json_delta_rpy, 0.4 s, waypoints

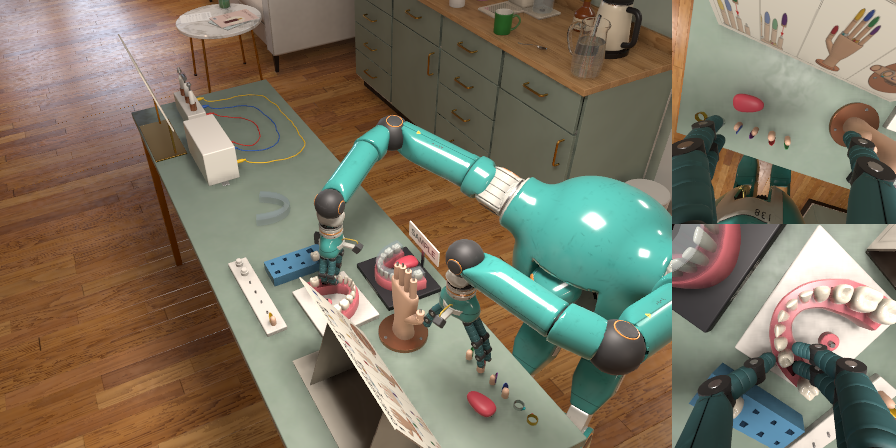R 396 -496 889, 0 0 -100, 91 41 0, 17, tips 0 -18 146, 12 17 147, -12 17 146. L 431 -86 989, 0 0 -100, 0 -100 0, 126, tips 0 75 145, 12 -74 147, -12 -74 147. Base. Camera 1205 396 2039, -53 -57 -63, -71 70 -4

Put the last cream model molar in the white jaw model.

{"right": {"position": {"x": -2.6, "y": -7.5, "z": 24.1}, "rotation": {"roll": 0.0, "pitch": 0.0, "yaw": -7.7}, "grip": 0.21, "thumb": {"thumb_x": 0.0, "thumb_y": -5.0, "thumb_z": 0.0}, "index": {"index_x": 0.0, "index_y": 5.1, "index_z": 0.0}, "middle": {"middle_x": 0.0, "middle_y": 4.9, "middle_z": 0.3}}, "left": {"position": {"x": 0.1, "y": 0.1, "z": 0.0}}}
